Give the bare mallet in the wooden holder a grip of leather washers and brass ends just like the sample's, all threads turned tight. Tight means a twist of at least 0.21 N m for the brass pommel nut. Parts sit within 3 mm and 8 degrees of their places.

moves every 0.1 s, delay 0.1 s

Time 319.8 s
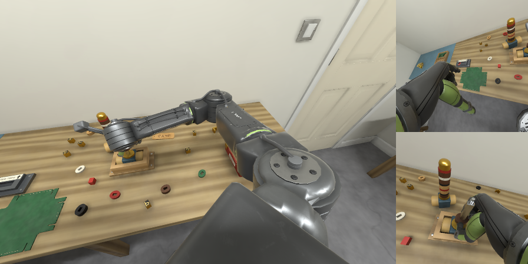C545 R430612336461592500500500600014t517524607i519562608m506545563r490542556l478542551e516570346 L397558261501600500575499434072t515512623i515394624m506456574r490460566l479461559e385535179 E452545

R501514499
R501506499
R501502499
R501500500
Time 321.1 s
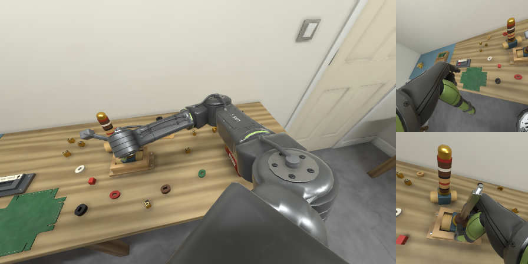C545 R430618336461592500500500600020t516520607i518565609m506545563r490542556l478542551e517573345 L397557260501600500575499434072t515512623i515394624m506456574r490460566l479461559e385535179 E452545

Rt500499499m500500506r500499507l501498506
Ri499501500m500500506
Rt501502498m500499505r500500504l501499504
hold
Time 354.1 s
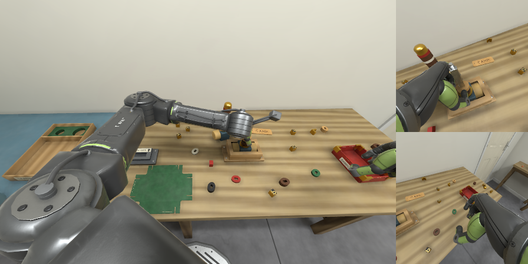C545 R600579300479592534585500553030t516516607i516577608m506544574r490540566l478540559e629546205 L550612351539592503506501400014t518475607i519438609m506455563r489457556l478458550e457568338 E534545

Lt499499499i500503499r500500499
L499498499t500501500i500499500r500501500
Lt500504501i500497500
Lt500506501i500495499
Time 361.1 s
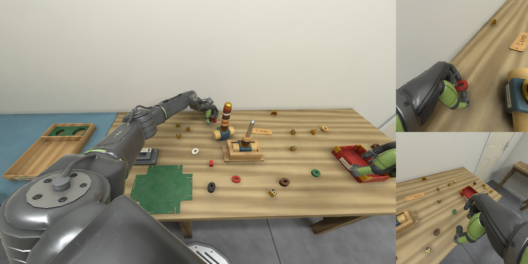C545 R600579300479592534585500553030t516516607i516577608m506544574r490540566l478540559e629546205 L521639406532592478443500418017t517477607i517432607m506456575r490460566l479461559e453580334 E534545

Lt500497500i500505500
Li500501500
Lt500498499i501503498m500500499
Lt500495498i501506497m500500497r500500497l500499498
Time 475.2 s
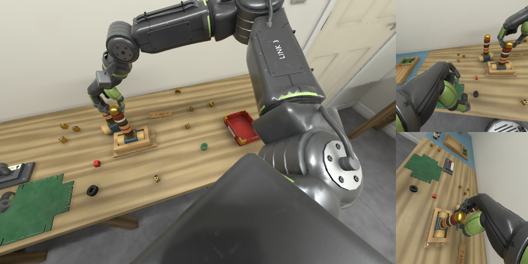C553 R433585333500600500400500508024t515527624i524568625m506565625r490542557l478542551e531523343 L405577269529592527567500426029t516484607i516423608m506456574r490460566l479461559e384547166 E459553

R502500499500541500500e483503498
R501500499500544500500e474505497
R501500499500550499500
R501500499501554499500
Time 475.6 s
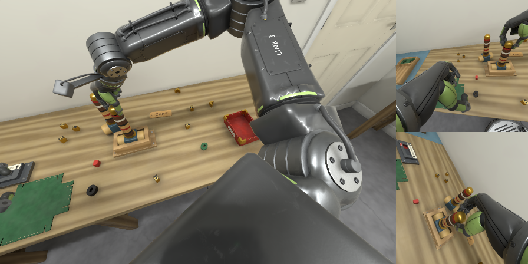C553 R433584333500600499423500564024t515527624i524568625m506564625r490542556l478542551e524520341 L405577269529592527567500426029t516484607i516423608m506456574r490460566l479461559e384547166 E459553

R500500499501555499500e451492478
R500500499501556499500
R501500499501556499500e453502476
R501500499500549499500e461502477
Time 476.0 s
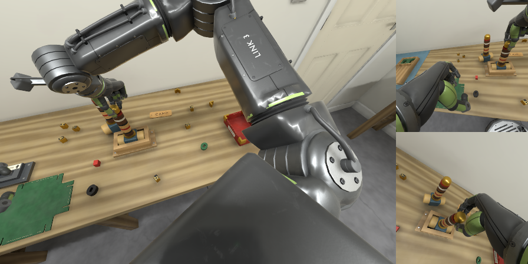C553 R433584333499600500494500600024t515527624i524567625m506564625r490542556l478542551e505517333 L405577269529592527567500426029t516484607i516423608m506456574r490460566l479461559e384547167 E459553

R501499500500528499500
hold
R502500500
hold
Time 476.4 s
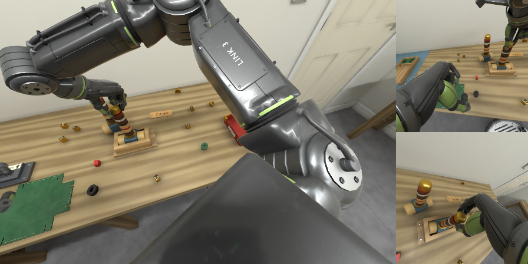C553 R433584332500600500538500592024t514527624i524567625m506565625r490542556l478542551e495518327 L405577270529592527567500426029t516484607i516423608m506456574r490460566l479461559e385547167 E459553

Rt503509498i499496499m500496498
Rt500502500i500499500m500499500
Rt500499500i500502500m500502500
Rt500497500i500504500m500504500
Rt500494500i500507500m500509500r500500501l500500501
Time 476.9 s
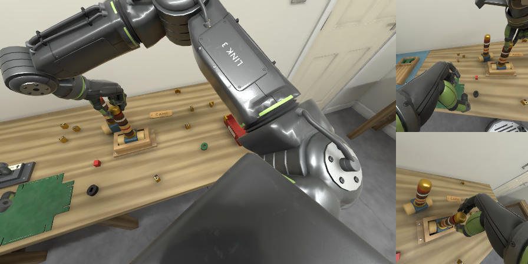C553 R433585332500600500538500592026t514525625i524568625m505565625r490542556l478542551e495518326 L405577270529592527567500426029t516484607i516423608m506456574r490460566l479461559e384547167 E459553

Rt501492500m500510500r500500503l500498504
Rt501495500m501506500r500499503l500499503
Rr500498506l501498505
R502499500500494500500l500500503
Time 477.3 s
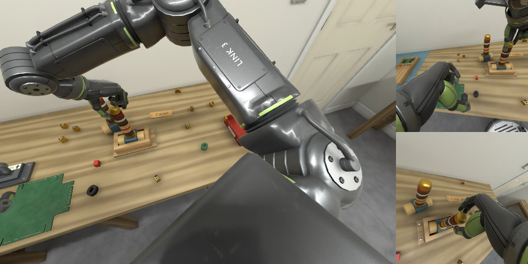C553 R433585332500600500538500592042t515518625i524575625m506575625r490542559l478541554e495518326 L405577269529592527567500426029t516484607i516423608m506456574r490460566l479461559e384547166 E459553

R501499501500473501500t500501500r500500504l500500502
R501499501499454501500r500500502l501500502e534493518
R503498501499446500500r500500502
R503498501500445500500r500500502e545502522
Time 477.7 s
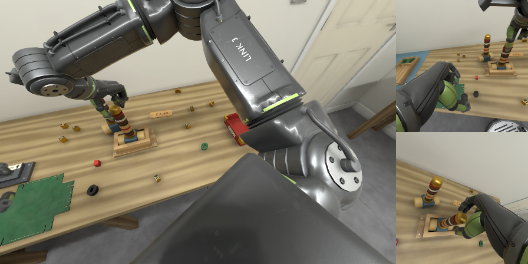C553 R433585332500600500502500600042t515518625i524575625m507575625r490541564l478540557e503516331 L405577269529592527567500426029t516484607i516423608m506456574r490460566l479461559e385547166 E459553

R502499500500445501500l500500501
R501499500499447501500l500499501e543512518
R500499500499452501500
R500499501500456501500e527511509
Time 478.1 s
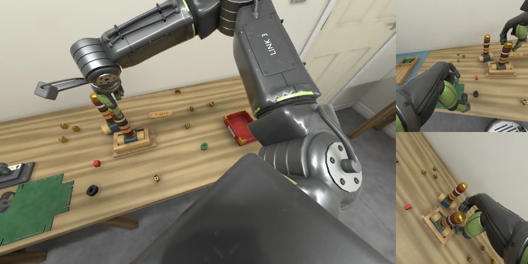C553 R433585332501600500427501569041t515519625i524575625m507575625r490540566l478540559e522519340 L405577269529592527567500426029t516484607i516423608m506456574r490460566l479461559e384547166 E459553

R501499501500459501500
R501498500499462501500
R501499501499463500500e505519507
R500499501500462500500
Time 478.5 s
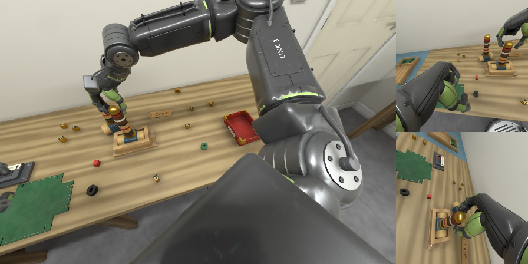C553 R433584332500600500401500513041t515519625i524575625m507575625r490540566l478539559e531525344 L405577269529592527567500426029t516484607i516423608m506456574r490460566l479461559e384547166 E459553

R500499500500461501500
R501500499500460501500e485523503
R501499499500456500500
R500498499500451500500
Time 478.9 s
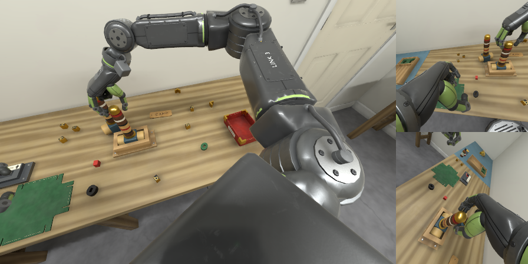C553 R433584333500600500410500457041t515519625i524575625m507575625r490540566l478539559e528535346 L405577269529592527567500426029t516484607i516423608m506456574r490460566l479461559e384547166 E459553

R500499499500447501500e455514490
R500500499500445501500
R500499499500445500500
R501499498500446500500e439501469
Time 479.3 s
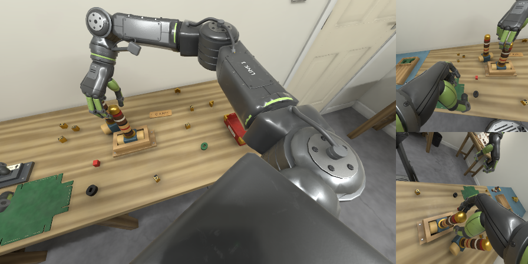C553 R432584333500600500466500406041t515519625i524575625m507575625r490540566l478539559e509541341 L405576269529592527567500426029t516484607i516423608m506456574r490460566l479461559e384547166 E459553

R502499498501461500500
R502499499501483500500
hold
hold
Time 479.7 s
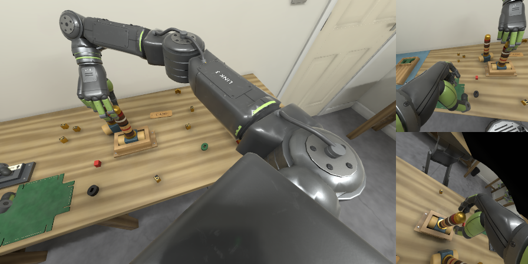C553 R432585332500600499521499402041t515519625i524575625m507575625r490540566l478539559e493542333 L405577269529592527567500426029t516484607i516423608m506456574r490460566l479461559e385547166 E459553

hold
hold
Rt500505500i500496500m500495500
hold
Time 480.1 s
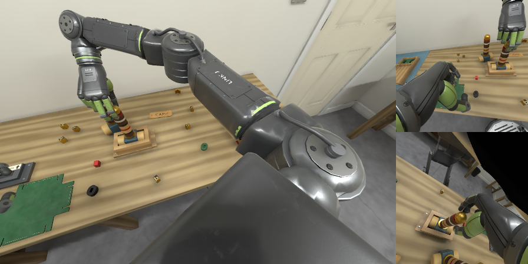C553 R432585332500600499521499402041t515519625i524575625m507575625r490540566l478539559e492542332 L405577269529592527567500426029t516484607i516423608m506456574r490460566l479461559e384547166 E459553

Rt500505500i500496500m500495500
Rt500505500i500496500m500495500
Rt500504500i500496500m500495500
Rt500505500i500496500m500495500
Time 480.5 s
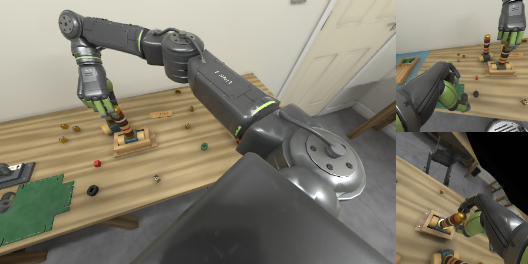C553 R432585332500600500521500402030t515525625i524570625m506569625r490540566l478539559e492542332 L405577269529592527567500426029t516484607i516423608m506456574r490460566l479461559e385547166 E459553

Rt500501499i499500500m500499499
Rt500507498i499498499m500497498r500500499
Rt501513497i499495499m499495498r500500497l501500497
Rt501515497i500494499m499493498
R502499500500507500500r500500497
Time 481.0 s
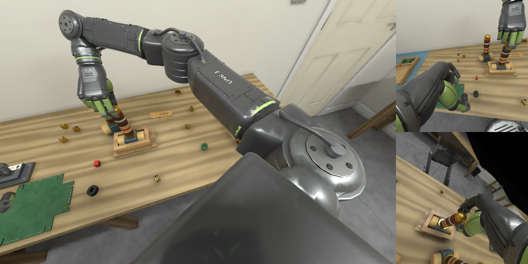C553 R432585332500600500521500402025t515527624i523568625m506567625r490540564l479539558e492542332 L405577269529592527567500426029t516484607i516423608m506456574r490460566l479461559e385547166 E459553

R502499500501528500500t502514496i499493498m500492497r500500497l501501498e529498518
R502499501501547500500m500493498l501501498
R503499501500554500500r500500497l500501498
R503499500500555501500e555495521
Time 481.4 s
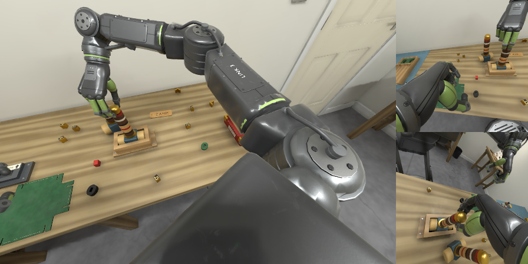C553 R432584333501600501473501404024t514528624i524568625m506566625r490540561l479540555e504541339 L405577269529592527567500426029t516484607i516423608m506456574r490460566l479461559e385547166 E459553

R502499500500554501500r500501497l500500498
R502499500500552501500e542481507
R502499500500547500500r500501498l500501498e531471500
R502499500500542500500
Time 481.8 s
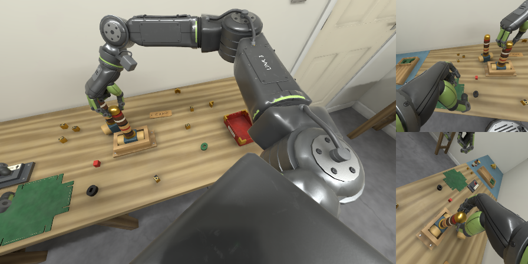C553 R432585333500600501413501451024t514528624i524568625m506567625r490541558l479540553e525537346 L405577269529592527567500426029t516484607i516423608m506456574r490460566l479461559e384547166 E459553

R501499500500540500500
R501499500500538500500r500501499l500501499
R501499500500536500500e495468488
R501500500500537500500e491477490
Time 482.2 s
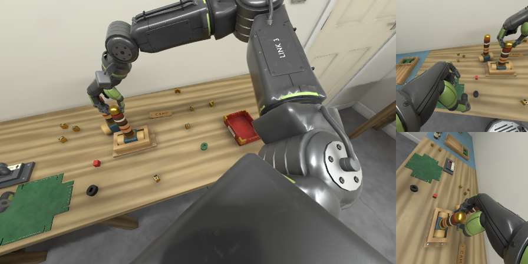C553 R432585333500600500400500507024t514528624i524568625m506565625r490542557l478542551e530523343 L405577269529592527567500426029t516484607i516423608m506456574r490460566l479461559e384547166 E459553

R501500500501539500500e487497497
R501499500501542500500e479504498
R501500500500547500500
R501500500500552500500
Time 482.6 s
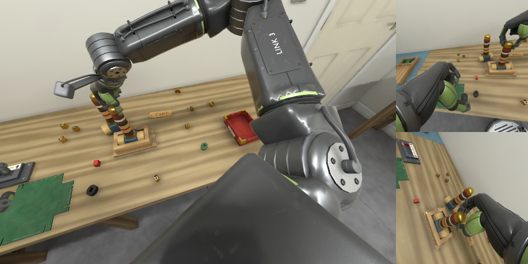C553 R433585333500600500422500563024t515527624i524568625m506565625r490542556l478542551e525519341 L405577269529592527567500426029t516484607i516423608m506456574r490460566l479461559e384547166 E459553

R501499500500555500500e454490480
R501499500500555500500
R500499500501556499500e452500476
R501499500500556499500
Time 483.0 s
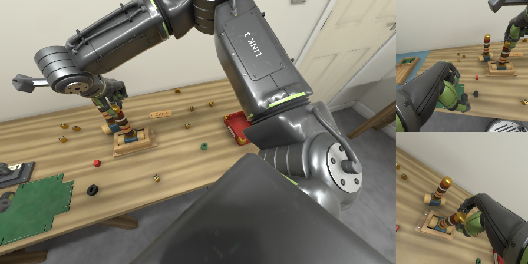C553 R433585333499600500492500600024t514527624i524567625m506565625r490542556l478542551e507515333 L405577270529592527567500426029t516484607i516423608m506456574r490460566l479461559e384547167 E459553

R501499499500541500500
R501499498500519500500
R502500499
Rt505514497r499501499
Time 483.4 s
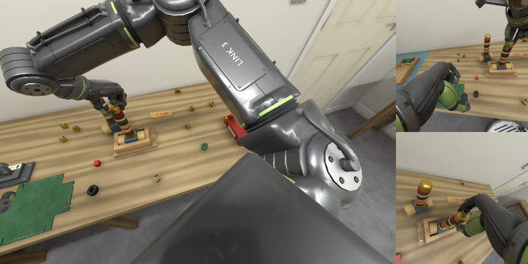C553 R433585333500600501539499592024t513527624i524567625m506565625r490542556l478542551e495518326 L405577270529592527567500426029t516484607i516423608m506456574r490460566l479461559e385547167 E459553

hold
Rt502507498i499497499m500497499r500501500
Rt499500500i500501500m500501500r501499501
Rt499498500i500502500m500503500
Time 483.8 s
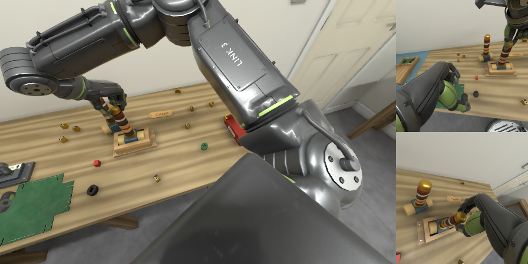C553 R433585333500600501539499592025t514526624i524568625m506565625r490543556l478542551e495518326 L405577270529592527567500426029t516484607i516423608m506456574r490460566l479461559e384547167 E459553

Rt499496500i500504500m500505500
Rt501493500i500507500m500509500r500499502l500499502
Rt502493500i500505500l500499503
Rt502496500r500499506l501498505
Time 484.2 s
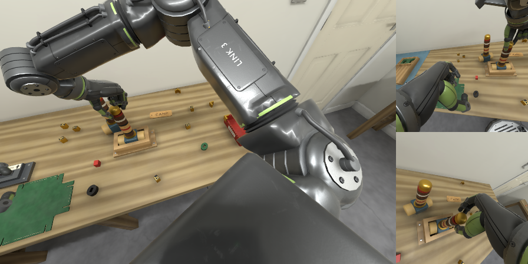C553 R433585333500600501539500592038t514520624i524573625m506573625r491541558l478541552e495518326 L405577269529592527567500426029t516484607i516423608m506456574r490460566l479461559e384547166 E459553

Rt501499500r500499504l500499504
R502498500500485500500m501500500l500500503e509494503
R502498500500463500500r499500502l500500502
R503499500499450500500e538493519
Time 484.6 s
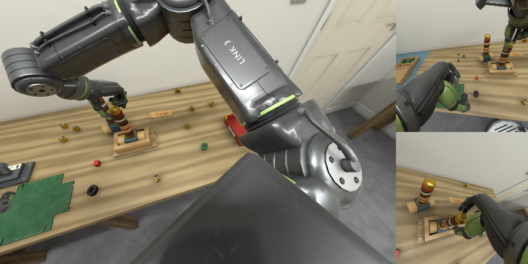C553 R433585333500600501523499597042t515518624i524575625m506576625r491540562l478540557e497517327 L405577269529592527567500426029t516484607i516423608m506456574r490460566l479461559e385547166 E459553

R503499500499446500500r500500502
R502499501500445500500r500500502l501500501e545505522
R501499501500445500500r500500502
R501499500499449501500e541514518
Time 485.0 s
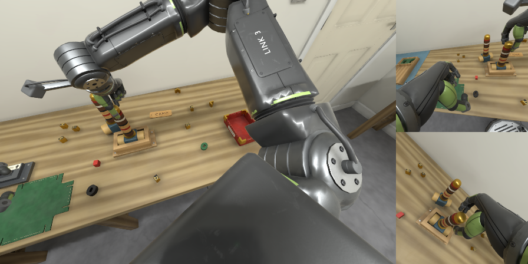C553 R433584333501600501444500583042t515518624i524575625m507576625r490540565l479540558e514516336 L405577269529592527567500426029t516484607i516423608m506456574r490460566l479461559e384547166 E459553

R501499500499454501500l500499501
R501499501499457501500
R500499501499460500500
R500499501500462500500
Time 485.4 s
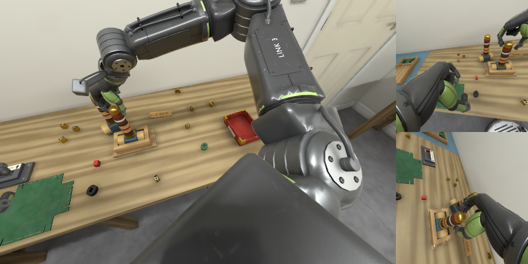C553 R433585333500600500404500528042t515518624i524575625m507576625r490540566l479539559e529523343 L405577269529592527567500426029t516484607i516423608m506456574r490460566l479461559e384547166 E459553

R500499500500462501500
R501499500499461501500
R501499500500460500500
R501499500500458500500
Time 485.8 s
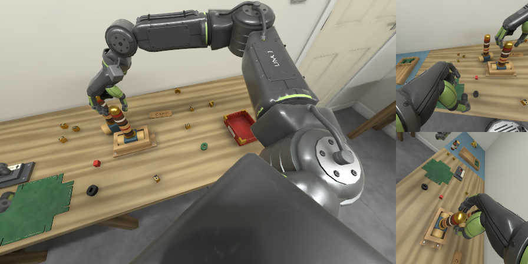C553 R432585333500600500404500471042t515518624i524575625m507576625r490540566l478539559e530533346 L405577269529592527567500426029t516484607i516423608m506456574r490460566l479461559e384547166 E459553

R500499499500453500500
R500499499500449501500e459513492
R500499498500446501500
R501499499501445500500
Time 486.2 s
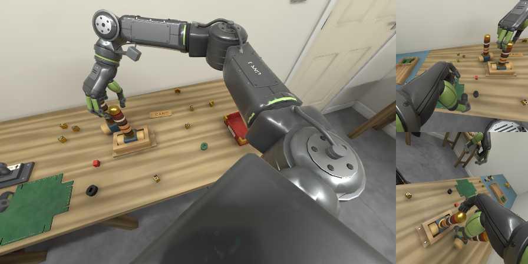C553 R432584333500600500447500415042t515518624i524575625m507576625r490540566l478539559e518541344 L405576269529592527567500426029t516484607i516423608m506456574r490460566l479461559e384547166 E459553

R501499499501445500500e441499472
R501499499500452500500
R501498499500472500500
hold
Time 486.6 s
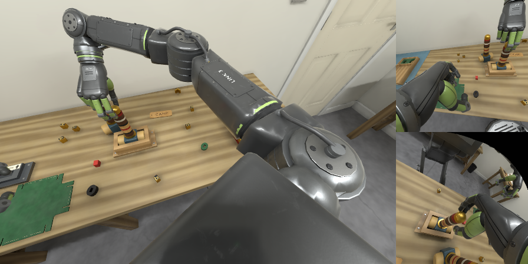C553 R432584332500600499518499402042t515518624i524575625m507576625r490540566l478539559e495543334 L405577269529592527567500426029t516484607i516423608m506456574r490460566l479461559e385547166 E459553

hold
hold
hold
Rt500503500i500499500m500498500
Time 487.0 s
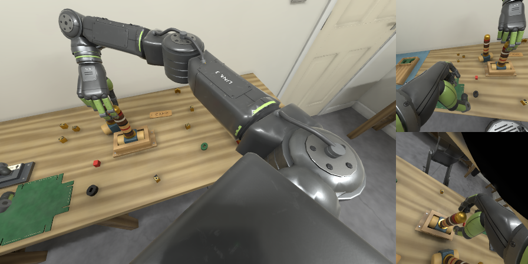C553 R432584333500600500521500402042t515518624i524575625m507576625r490540566l478539559e492543332 L405577269529592527567500426029t516484607i516423608m506456574r490460566l479461559e384547166 E459553

Rt500505500i500496500m500495500
Rt500505500
Rt500504500i500496500m500495500
Rt500504500i500497500m500495500
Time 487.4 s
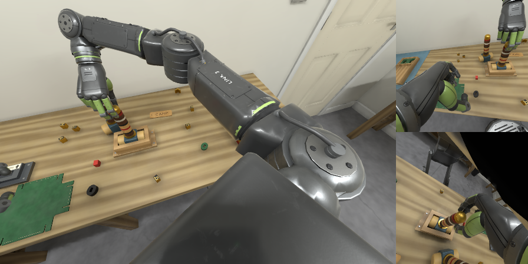C553 R432584333500600500521500402033t515523624i524571625m507571625r490540566l478539559e492543332 L405577269529592527567500426029t516484607i516423608m506456574r490460566l479461559e385547166 E459553

Rt500504500i500497500m500495500
Rt500504500i500496500m500498500
Rt500504500i500502501m500501500
Rt500504499i500499500m500497499
Rt501508498i499496499m499494498r500500498l501500498
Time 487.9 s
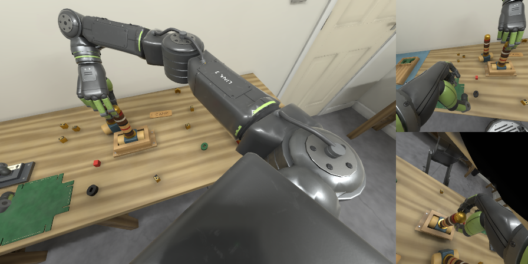C553 R432584333500600500521500402027t515526625i524569626m507568626r490540566l478539559e492542332 L405577269529592527567500426029t516484607i516423608m506456574r490460566l479461559e384547166 E459553

Rt501513496i499493498m499491497r500500497
R502500500501516500500r500500497l501500497
R502500501501539500500t501513496i499493498m500491497r500500497e541500525
R503499501500552500500m500493498r500500497l501500497
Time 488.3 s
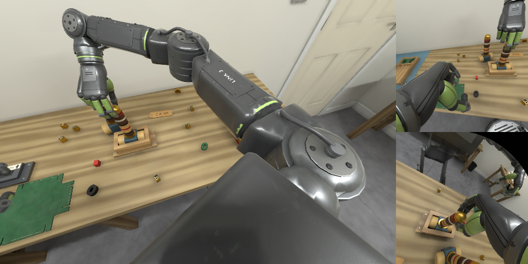C553 R432585333500600501503501400024t515528624i524568625m506566625r490540563l479539557e495543334 L405577269529592527567500426029t516484607i516423608m506456574r490460566l479461559e385547166 E459553

R503499501500555500500r500500497
R503499500500555501500r500500497l500500498e554494518
R503499500500554501500t503513497i499494499r500501497l500500498
R502499500500550501500e538479505
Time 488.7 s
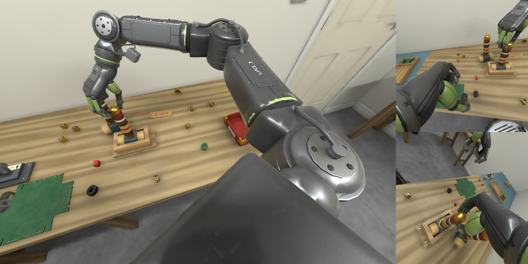C553 R432585333501600501430501429024t513528624i524568625m506567625r490540559l479539554e518542345 L405577269529592527567500426029t516484607i516423608m506456574r490460566l479461559e384547166 E459553

R502500500500545501500t504513497m500491497l500501498e526471499
R502500500500541500500
R502500500500539500500t503509498i499496499m500494498r499501499l500501499
R502499500500537500500t502510498i499495499l500501499
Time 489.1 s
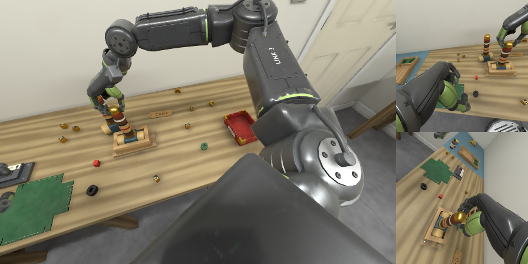C553 R433585333500600500401501487024t515528624i524568625m506566625r490541557l479540552e530531345 L405577269529592527567500426029t516484607i516423608m506456574r490460566l479461559e384547166 E459553

R502500499500537500500t502511497r500501499
R502500499500540500500i499494499r500501499l500501499e487487494
R502500499500543500500t502513497m500494498r500502499
R501500500500546500500i499493499m500493498
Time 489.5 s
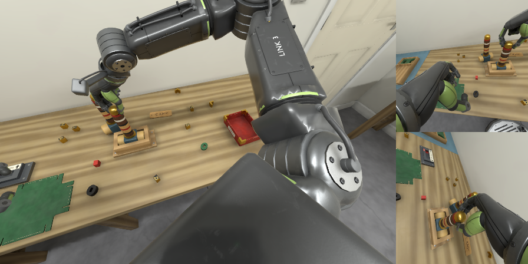C553 R433585333500600500410500544024t515528624i524569625m506566625r490542556l478541551e529521342 L405577269529592527567500426029t516484607i516423608m506456574r490460566l479461559e384547166 E459553

R501500500501551500500
R501500499501554500500e454487480
R500500499500555500500t502514496
R500500500500556500500e452498476
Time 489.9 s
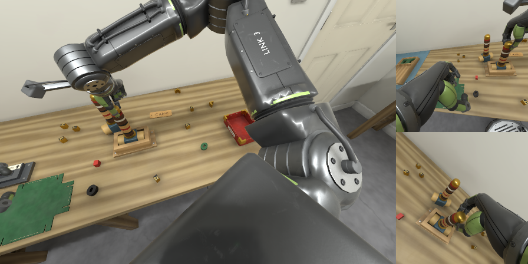C553 R433585333500600501465499594024t515527624i524567625m506565625r490543556l478542550e514516336 L405577269529592527567500426029t516484607i516423608m506456574r490460566l479461559e384547167 E459553

R500500500500556500500
R501500499500547499500
R501500499500526499500
hold
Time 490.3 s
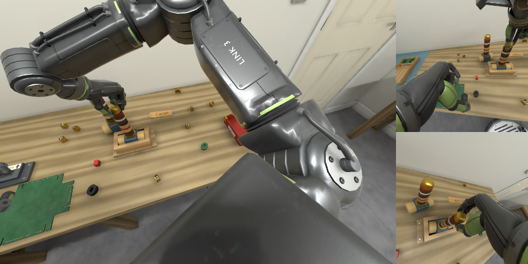C553 R433585332501600501536499593024t513527624i524567625m506565625r490543556l478542550e496517327 L405577270529592527567500426029t516484607i516423608m506456574r490460566l479461559e385547167 E459553

hold
Rt505514496
Rt503509498i499497499m500496499
Rt500502500i500499500m500499500
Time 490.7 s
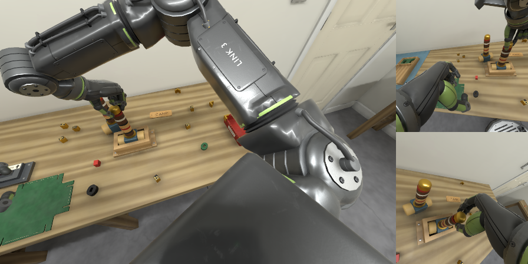C553 R433585332501600501539499592024t514527624i524567625m506565625r490543556l478542550e494518326 L405577270529592527567500426029t516484607i516423608m506456574r490460566l479461559e384547167 E459553

Rt499498500i500502500m500502500
Rt500497500i500504500m500504500
Rt500493500i500508500m500510500r500499501l500499501
Rt501492500m500509500r500499502l501497503
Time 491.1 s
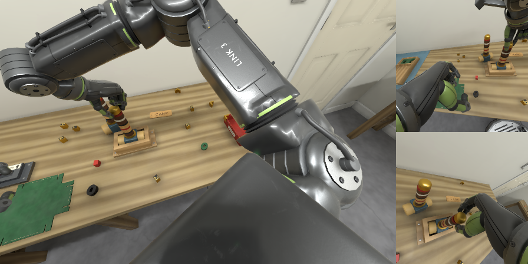C553 R433585332501600501539499592031t513523624i524570625m506568625r490543556l478542550e494518326 L405577270529592527567500426029t516484607i516423608m506456574r490460566l479461559e384547167 E459553

Rt502495500r500498506l500499504
Rt502499500r500499504l501499503
R502498500500491501500r500499507l501500505
R502499501499470501500e521491510
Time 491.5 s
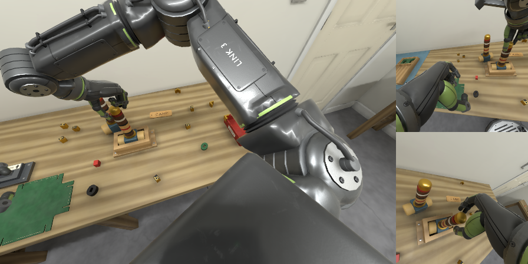C553 R433585332501600501537499593043t515518624i524576626m506576625r490541561l478539555e494518326 L405577269529592527567500426029t516484607i516423608m506456574r490460566l479461559e384547166 E459553

R502499501499453500500m500499500r500499503l500500503
R502499500500446500500r500500501l500500502
R502499500499445500500e545503522
R501499500499445500500
